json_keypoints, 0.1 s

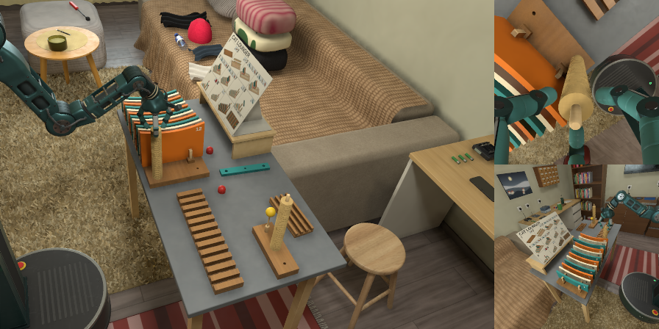R 527 53 1033, 1 1 -100, -95 -32 -1, 50, tips 0 -34 152, 29 16 152, -29 16 152. Base. Camera 237 -1200 2014, 36 66 -66, 91 -39 11
{"arm": {"points": [525.8, 51.6, 1152.7, 559.6, 63.9, 1033.0, 493.4, 41.8, 1032.4], "thumb": [0.0, -33.8, 152.2], "index": [28.5, 16.5, 152.1], "middle": [-28.5, 16.5, 152.0]}, "base": [0.0, 0.0, 0.000]}

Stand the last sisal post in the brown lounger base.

{"arm": {"points": [526.9, 51.0, 1174.8, 562.4, 65.1, 1054.8, 490.7, 39.0, 1054.7], "thumb": [0.0, -36.7, 152.2], "index": [31.5, 18.5, 152.1], "middle": [-31.2, 18.3, 152.0]}, "base": [0.2, 0.0, 0.000]}
